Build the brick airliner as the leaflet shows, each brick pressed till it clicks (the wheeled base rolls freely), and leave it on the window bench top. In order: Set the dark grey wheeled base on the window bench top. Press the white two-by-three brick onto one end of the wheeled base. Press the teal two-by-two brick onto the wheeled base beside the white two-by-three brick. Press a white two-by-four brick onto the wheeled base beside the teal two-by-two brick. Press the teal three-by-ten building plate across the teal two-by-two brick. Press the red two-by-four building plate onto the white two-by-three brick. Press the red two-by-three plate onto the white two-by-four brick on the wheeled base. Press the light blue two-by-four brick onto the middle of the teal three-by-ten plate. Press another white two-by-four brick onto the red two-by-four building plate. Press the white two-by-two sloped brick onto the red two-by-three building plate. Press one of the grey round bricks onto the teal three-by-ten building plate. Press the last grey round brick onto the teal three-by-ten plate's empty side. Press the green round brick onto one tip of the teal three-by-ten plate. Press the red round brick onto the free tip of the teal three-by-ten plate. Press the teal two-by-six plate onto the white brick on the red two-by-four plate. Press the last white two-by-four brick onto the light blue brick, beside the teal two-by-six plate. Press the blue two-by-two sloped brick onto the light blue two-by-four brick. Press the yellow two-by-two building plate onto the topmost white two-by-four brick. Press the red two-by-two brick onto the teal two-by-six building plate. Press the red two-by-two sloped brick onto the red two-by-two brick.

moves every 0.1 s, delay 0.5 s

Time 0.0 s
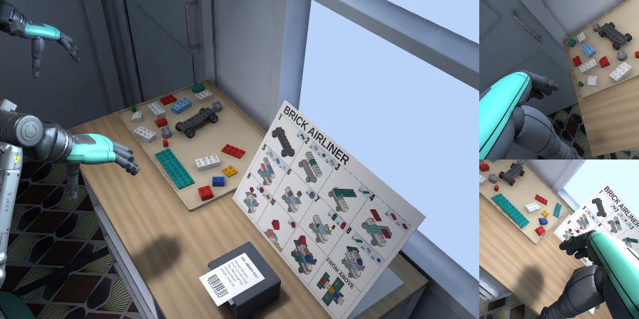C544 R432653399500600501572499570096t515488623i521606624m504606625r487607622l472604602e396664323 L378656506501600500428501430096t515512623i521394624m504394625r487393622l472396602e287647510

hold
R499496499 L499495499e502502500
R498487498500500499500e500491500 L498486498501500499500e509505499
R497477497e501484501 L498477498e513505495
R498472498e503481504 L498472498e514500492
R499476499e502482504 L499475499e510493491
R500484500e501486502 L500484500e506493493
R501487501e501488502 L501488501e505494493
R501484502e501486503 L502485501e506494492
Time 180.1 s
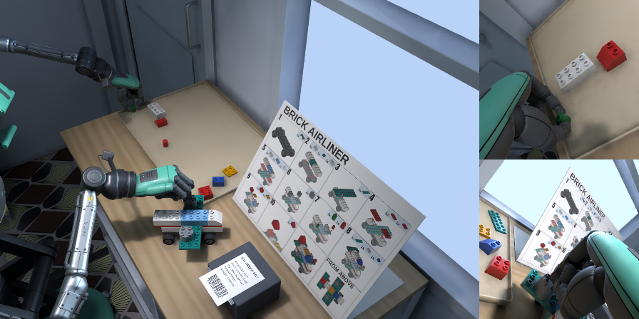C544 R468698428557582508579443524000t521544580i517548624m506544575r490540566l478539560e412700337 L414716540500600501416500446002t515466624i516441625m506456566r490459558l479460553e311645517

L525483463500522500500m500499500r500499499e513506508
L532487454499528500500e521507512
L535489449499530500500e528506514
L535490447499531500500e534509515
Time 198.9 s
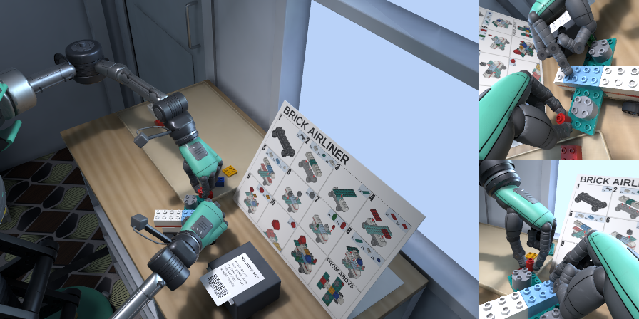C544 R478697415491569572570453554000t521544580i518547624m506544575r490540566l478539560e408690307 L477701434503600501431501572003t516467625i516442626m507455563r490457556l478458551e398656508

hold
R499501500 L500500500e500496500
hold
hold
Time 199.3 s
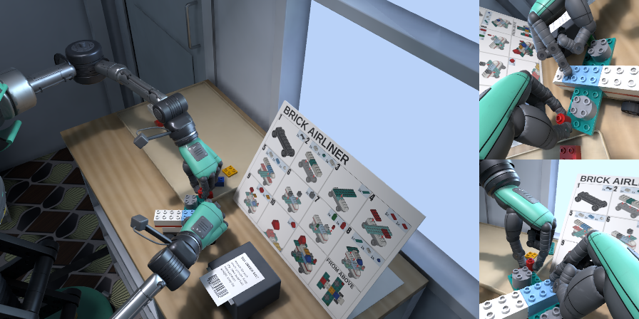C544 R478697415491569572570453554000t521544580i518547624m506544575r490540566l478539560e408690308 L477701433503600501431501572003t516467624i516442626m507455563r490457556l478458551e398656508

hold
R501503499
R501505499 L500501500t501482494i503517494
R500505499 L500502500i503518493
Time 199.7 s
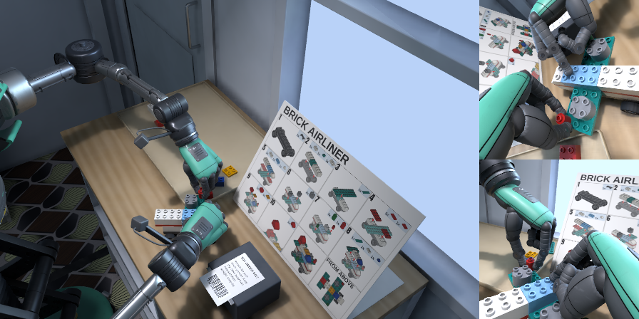C544 R478698415491568572570453554000t521544580i518547624m506544575r490540566l478539560e408691307 L477702434503600501431501572003t516467624i516442626m507455563r490457556l478458551e398655508

R499505500 L500504500t501481493
R500506500i499500500 L500505500t501481494
R500507500 L500506500
R500508501
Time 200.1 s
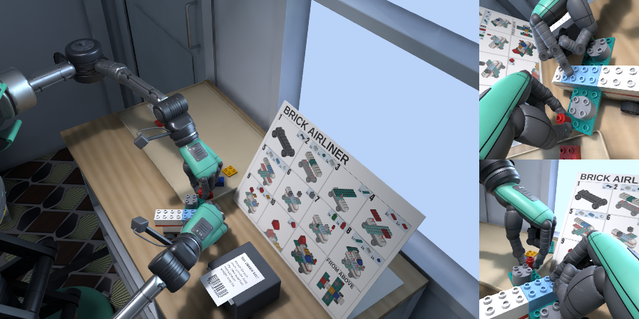C544 R478699415491569572570453554000t521544580i518548624m506544575r490540566l478539560e408691308 L477702434503600501431501572003t516467624i516442626m507455563r490457556l478458551e398655508

R500507501
R501504501i500498499 L500502501
R501501501 L501500501
R501496501i500497499
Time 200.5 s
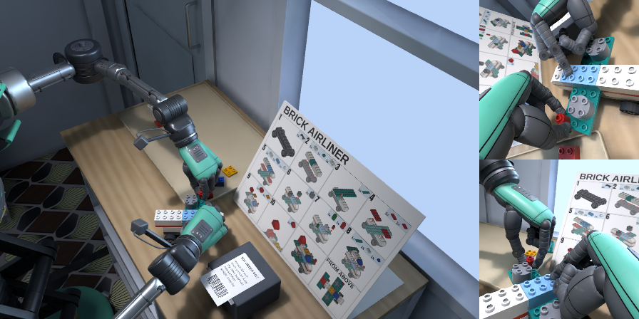C544 R478699414491568573570452553000t521544580i517549625m506544575r490540566l478539560e407692308 L477703433503600501431502572003t515467624i516442626m507455563r490457556l478458551e398656508

R500493501
R499493501i500497499
Ri499500500 L499499500t503484495i503516494
Ri500501500 Lt502490497i502511497m500500499
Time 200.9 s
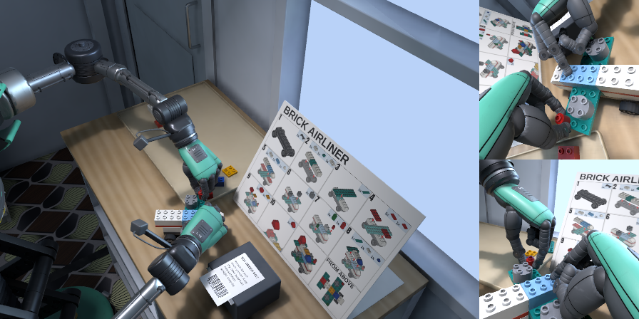C544 R478699415491568573570452553000t521544580i517549625m506544575r490540566l478539560e407692308 L477702433503600501431501572003t515466624i516442626m507455563r490457556l478458551e398656508

Lt502491497i502509497
L500500500i501509497m499500500
Lm500500501r500500501l500501501
hold
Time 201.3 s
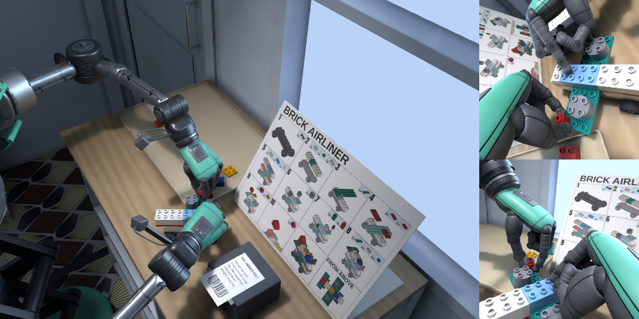C544 R478697415491569572570453554000t521544580i517546624m506544575r490540566l478539560e408691307 L477703433503600501431501572003t515467625i516442626m507455563r490457556l478458551e398656508

hold
Lt501495499i501505499
Lt500499500i500501500r500500499l500499499
Lt500501500i500499500
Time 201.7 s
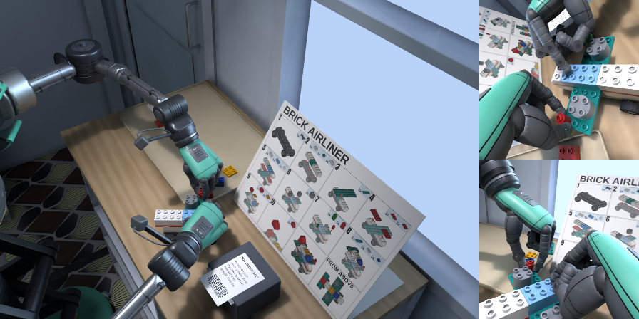C544 R478697415491569572570453554000t521544580i517547624m506544575r490540566l478539560e408691307 L477702433503600501431501572004t516467624i516442626m506455563r490457556l478458551e398656508

Lt500502500i500499500
Lt500502500i500498500
Lt500503500i499497500
Lt500505500i499493499m500501503r500502502l500500501
Lt500503500i499494499m500502504r500502506l501501503
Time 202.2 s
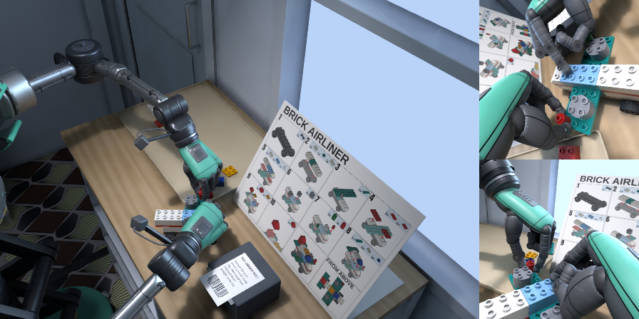C544 R478697415491569572570453554000t521544580i517547624m506544575r490540566l478539560e408691307 L477702433503600501431501572005t515468625i516441626m507455563r490457556l478458551e398656508

Lm500503505r500501505l501503506
Li500499500m499500506r500501503l501503506
Lr500500502
Lm500499504r500500502l501500504
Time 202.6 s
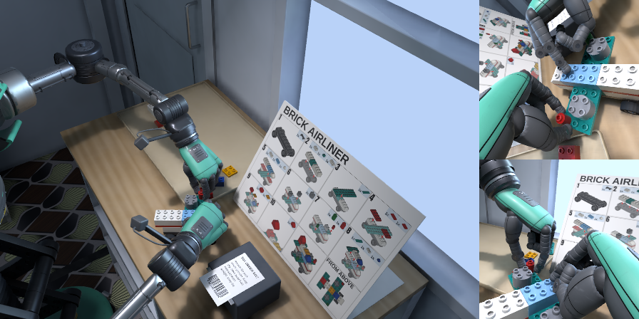C544 R478697415491568572570453554000t521544580i517547624m506544575r490540566l478539560e408691307 L477703433503600501431501572009t515471625i515438626m507455563r490457556l477458551e398656508

L500496500r500500502l501500502
L500489500m500500502r500500502
L500484500m500500502r500500502l500500501
L500483500r500500502
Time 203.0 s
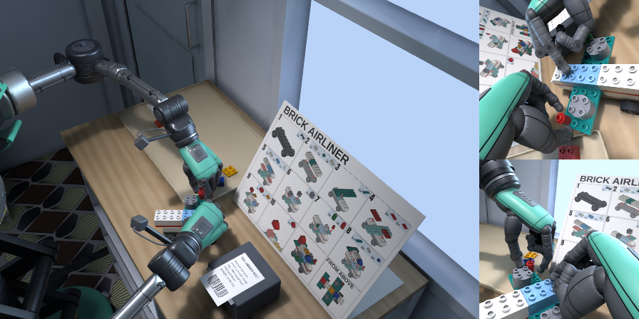C544 R478697415491568572570453554000t521544580i517547624m506544575r490540566l478539560e408691307 L477703433503600501431501572013t515473625i515433625m507458569r490459561l478461556e398656508

L499487500r500500502
L499493500
hold
hold
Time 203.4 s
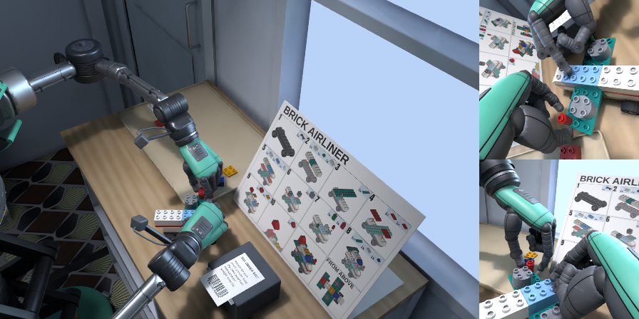C544 R478697415491569572570453554000t521544580i517547624m506544575r490540566l478539560e408691307 L477700433503600501431501572013t515473625i515433626m506457573r490459564l479461559e398655508

hold
Li500499500
Lt499508502i499490502
Lt499521502i499476502
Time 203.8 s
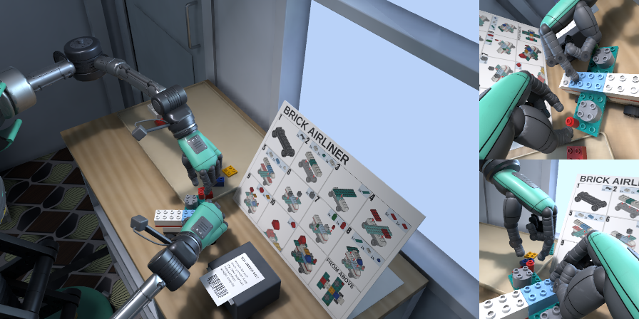C544 R478697415491568572570453554000t521544580i517547624m506544575r490540566l478539560e408691307 L477695433503600501431501572013t515473625i515433626m507457574r490460566l478461560e398654508

Lt500532499i500468499
Lt501531497i501472496
Lt501521496
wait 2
Li500497499
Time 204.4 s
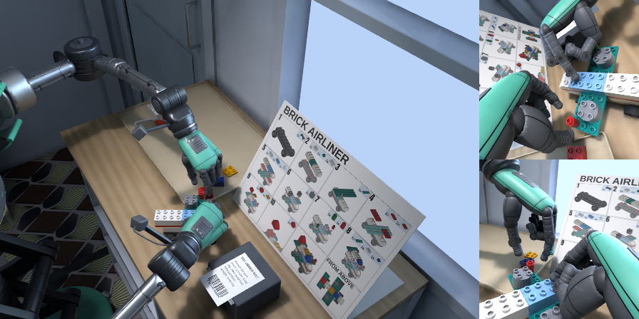C544 R478697415491569572570453554000t521544580i517547624m506544575r490540566l478539560e408691307 L477695434503600501431501572034t514486627i514417628m507457574r490460566l478461560e398654508

hold
hold
hold
hold
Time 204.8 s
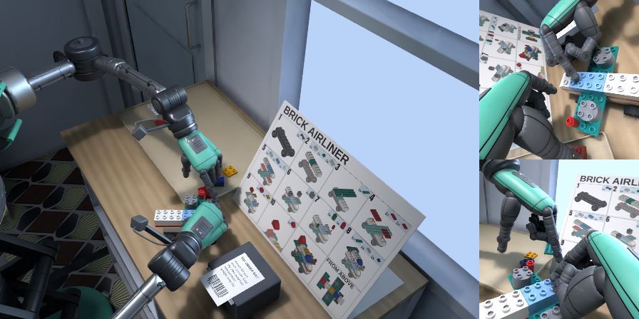C544 R478697415491569572570453554000t521544580i517547624m506544575r490540566l478539560e408691307 L477695434503600501431501572069t515511623i515397625m507457574r490460566l478461560e398654508

hold
hold
hold
hold
hold
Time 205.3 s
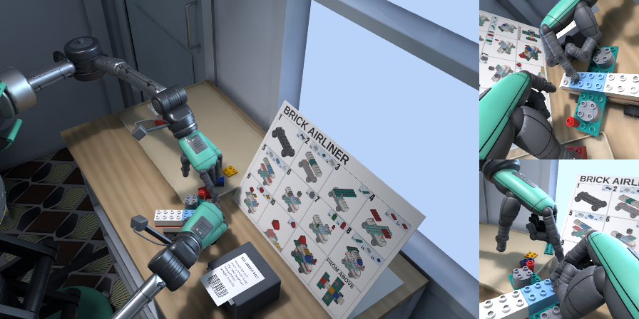C544 R478697415491568572570453554000t521544580i517547624m506544575r490540566l478539560e408691307 L477695434503600501431501572071t515512623i515395624m507457574r490460566l478461560e398654508

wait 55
L503496510t500492502i500502501
L506493523500498500500t500486502i500507502
L510494539500497500500t500484500i500511502
R500499500 L513497550500496501500t500487495i500512501e486499511
L518499557499495501500t500489489i500511496e490499508
L523500559499495501500t501489484i500509492e493501505
L529503557500495501500t501491487i500510485e502503498
L535505552500495500500t501489491i501511485e511503491
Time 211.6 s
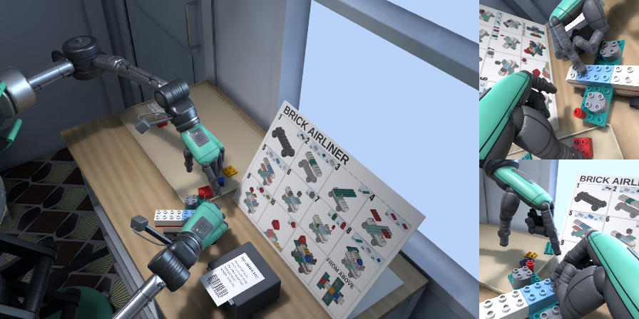C544 R478697415491568572570453554000t521544580i517547624m506544575r490540566l478539560e408691307 L479694440503600501429501571060t515503625i515399625m507457574r490460566l478461560e397654509

L543511537500495500500t501489497i501510490
L550518522500496500500t501489499i502510496
L548525507501497500500i501510499
L542529498501497500500t500496500i500505500
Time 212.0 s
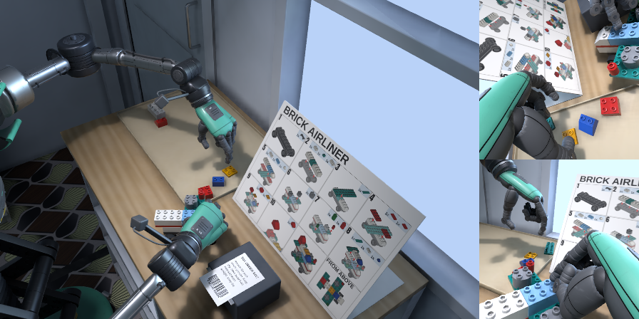C544 R478697415491569572570453554000t521544580i517547624m506544575r490540566l478539560e408691308 L489694467501600500424501565034t516485610i515416618m507457574r490460566l478461560e393654512

L529529494i500505500
L515526495t499505499i500503499l500500499
L506517498t499505500i500501500l501500500
L502508499t500499500i500501500
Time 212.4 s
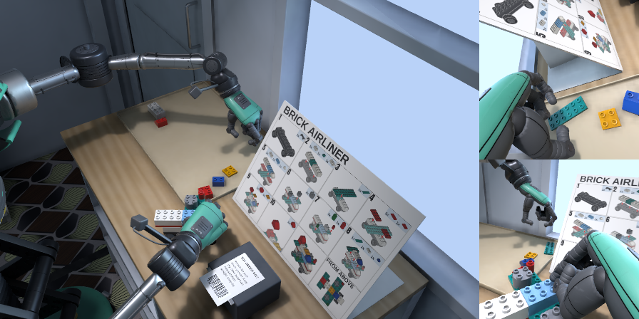C544 R478697415491569572570453554000t521544580i517547624m506544575r490540566l478539560e408690307 L507701478500600499421500561015t517473607i517430608m507457574r490460566l478461560e406657499

Lt500498499i500503499
Lt501500500i500501500
Lt501500500
Lt501496499i501503499m500500499r500500499l500500499
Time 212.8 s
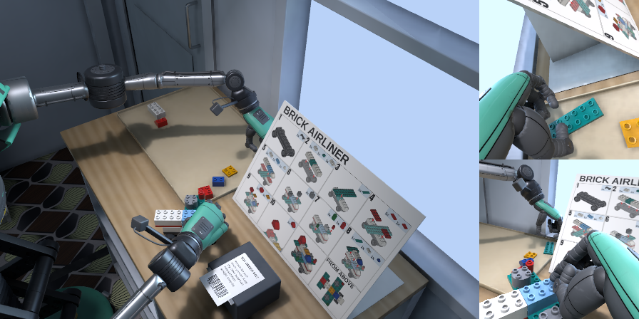C544 R478697415491569572570453554000t521544580i517547624m506544575r490540566l478539560e408690307 L515711477499600500420500560013t517474606i517434607m507457574r490460566l478461559e414660486

L500499500t500497500i500499500m500499500r500501500l499500500
L501498500t500499500
L501498500i499498501r500500501
Ll501500500
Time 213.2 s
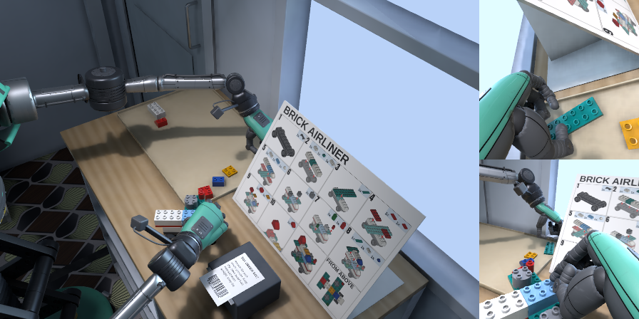C544 R478697415491568572570453554000t521544580i517547624m506544575r490540566l478539560e408690307 L515712476500600500420500560013t517474606i518435608m507457574r490459566l479461560e415661484

Ll501500500
hold
L499502500
L498510499
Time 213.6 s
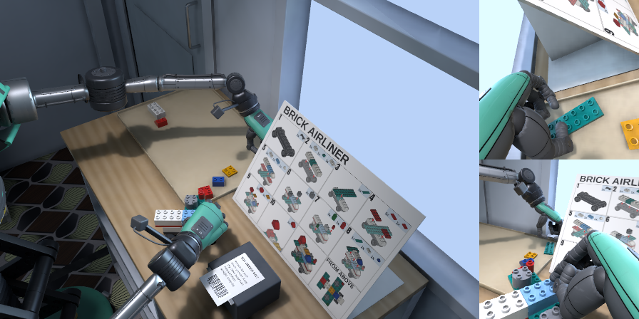C544 R478697415491568572570453554000t521544580i517547624m506544575r490540566l478539560e408690307 L516712476500600500420500559011t517472606i518435608m507456574r490460566l478461560e415661483

L497518499
L498520499
L499516500
L499509499
hold
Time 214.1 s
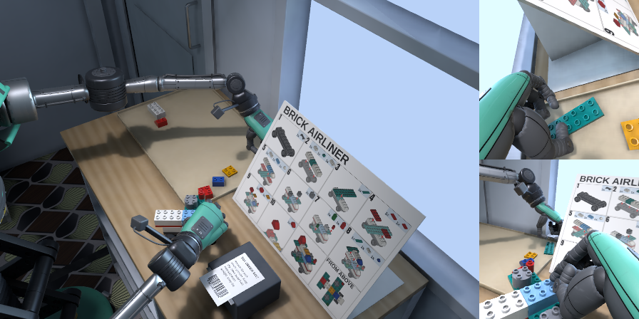C544 R478697415491568572570453554000t521544580i517547624m506544575r490540566l478539560e408690307 L515713476500600500420500560012t518472606i517434608m507456574r490460566l479461560e415662484

hold
L500502501500500500500
hold
R500500500
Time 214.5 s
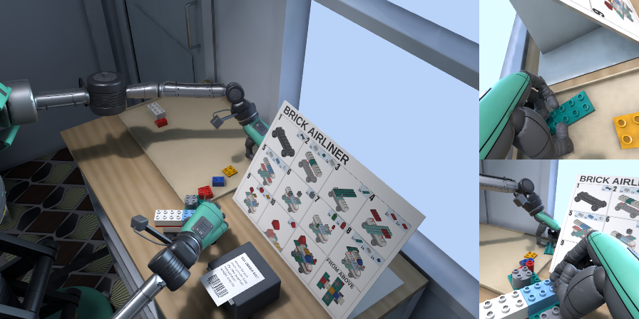C544 R478697415491568572570453554000t521544580i517547624m506544575r490540566l478539560e408690307 L515720476500600500420500559011t518472606i518435607m507456574r490460566l479461560e415665484

Lt500496500i500503501
Lt500495500i500504501
hold
Lt500500499i500501500
Lt501496498i501504498m500500499r500500498l500500499
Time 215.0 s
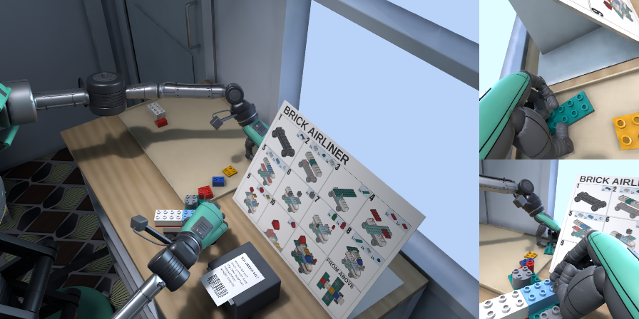C544 R478697415491568572570453554000t521544580i517547624m506544575r490540566l478539560e408690307 L515720476501600500420501560010t518471606i518436607m507456574r490460566l479461560e414665484

Lt500493496i501507496m500500497r500500497l500500497
Lt501490496i502508496l501500497
Lm500500497r500500497
L499501500i501509496m500500497r500500497l501499498
Lm500500497l500500498
Lm500500497r500500497l500500498
Li502509496m500500497r500500497l500500498
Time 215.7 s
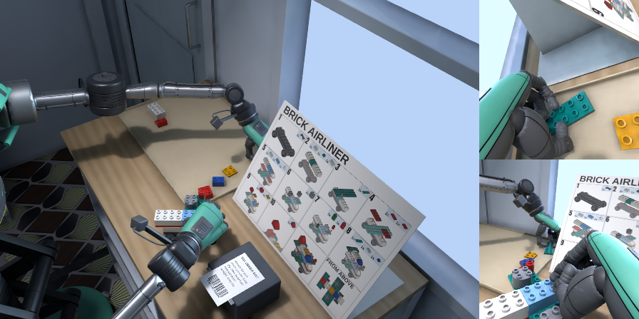C544 R478697415491568572570453554000t521544580i517547624m506544575r490540566l478539560e408691307 L515720476501600500420501559009t518470606i518437607m507456572r490460564l479461557e414665484

L499497499
L499485499m500500497r500499497l500499498
L496472499500499500500t499493497i501507497m500500497l500499498e493486517
L487464497500497500500t499494498e483483533
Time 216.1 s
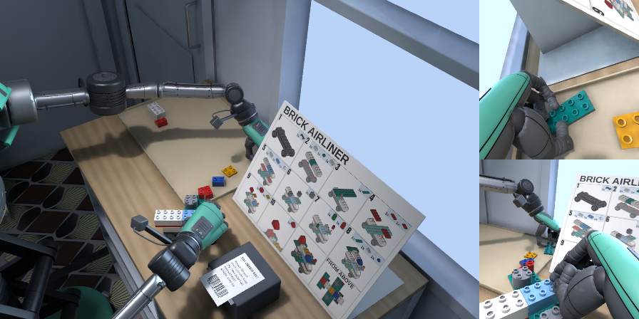C544 R478697415491569572570453554000t521544580i517547624m506544575r490540566l478539560e408691307 L515720476501600500419501559008t519470606i518437607m507456568r490460561l479461555e414665485

L477463494500496500500m500499498r499499499l500499499e475483541
L467468491500494500500t500493497l500499499e469485544
L459475487500492501500t500492496i501508497r499499499e464486542
L452481483499490501500t500491495r500498499e463488538
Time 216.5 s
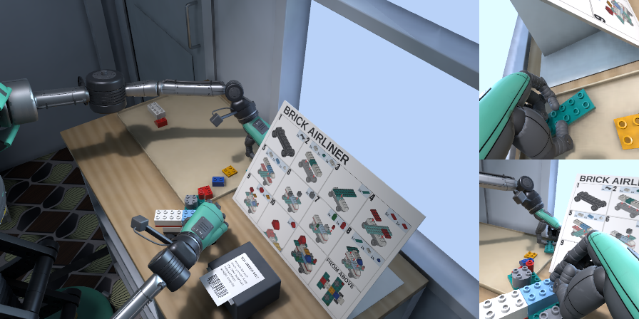C544 R478697415491568572570453554000t521544580i517547624m506544575r490540566l478539560e408690307 L515714476500600500419500559008t518469606i518438607m507456565r490459558l479460552e413662488

L447483478499489501500
L443488472500488501500t500490495i502510495
L444493465500487501500
L449496458500486501500
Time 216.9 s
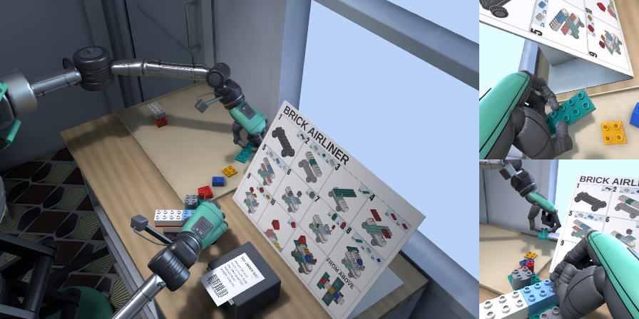C544 R478697415491568572570453554000t521544580i517547624m506544575r490540566l478539560e408691307 L502701472501600501414500552008t518469607i518438607m507455563r490458557l478458551e400656506

L455498452500486501500
L461500447500486501500e512492492
L468500442500486501500
L473499441500487501500
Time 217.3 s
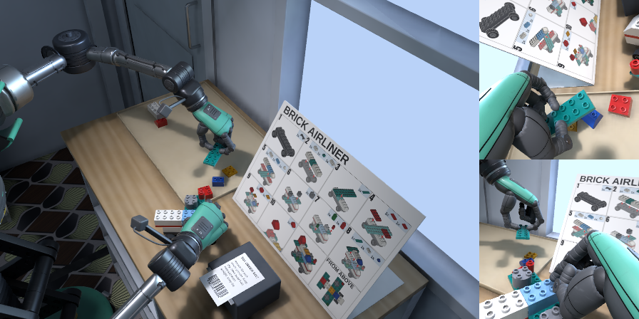C544 R478697415491568572570453554000t521544580i517547624m506544575r490540566l478539560e408691307 L479696461501600500407501536008t518469606i518437608m507455563r490457556l478458551e386652517

L478500443500488500500
L484501450500490500500
L489505464500492500500e527496471
L493508478500495501500e517497480
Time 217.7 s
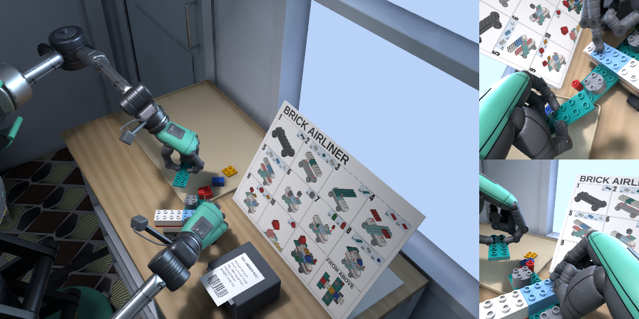C544 R478697415491568572570453554000t521544580i517547624m506544575r490540566l478539560e408690307 L464696442501600500402501519008t518469606i518437608m507455563r490457556l478458551e386651517

L497505490
hold
L500499500
hold
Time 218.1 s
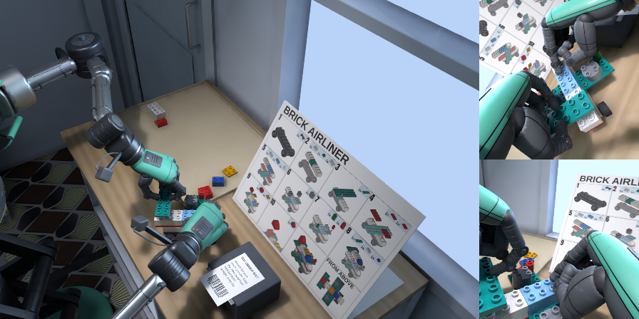C544 R478697415491568572570453554000t521544580i517547624m506544575r490540566l478539560e408690308 L456697419501600500400501502008t518469606i518437608m507455563r490457556l478458551e404648501

hold
hold
L500500500
hold
L499500500
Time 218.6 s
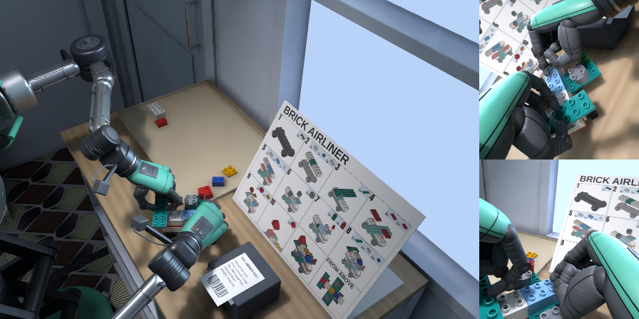C544 R478697415491569572570453554000t521544580i517547624m506544575r490540566l478539560e408690307 L455698416500600500400500500008t518469606i518437608m507455563r490457556l478458551e406648499

hold
L500500500
hold
L500501500499501498500
R500499500 L500503500498503496500
L500503501498504496500
L499503500
L499502500
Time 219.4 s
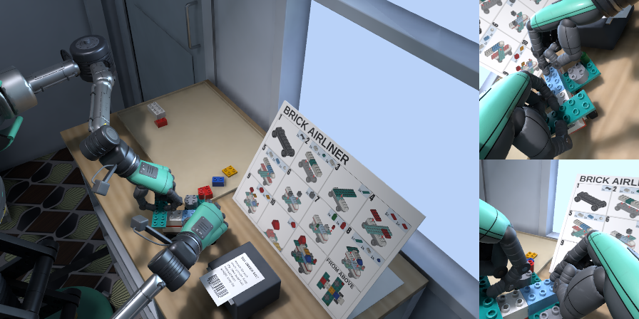C544 R478697415491568572570453554000t521544580i517547624m506544575r490540566l478539560e408690307 L455698416500600500400500500008t518469606i518437608m507455563r490457556l478458551e406648499

R500500500
L500501500
R500501500 L500502500
hold
